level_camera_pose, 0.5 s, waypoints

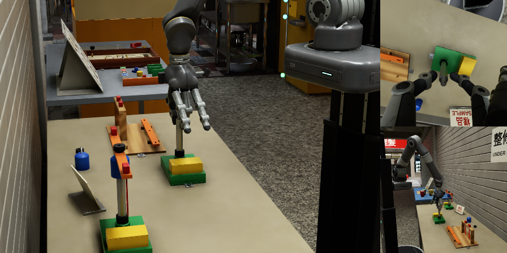R -35 556 1784, 0 100 0, 42 0 -91, 29, tips 0 -27 176, 30 125 157, 0 25 178, -30 124 157. Base. Camera 714, 0 31 95, 100 1 0
R491639696500600500542500409029t500500500i500500500m500500500r500500500 B500500500

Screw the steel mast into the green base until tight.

R491639696500600500589500455029t500499500r500500501
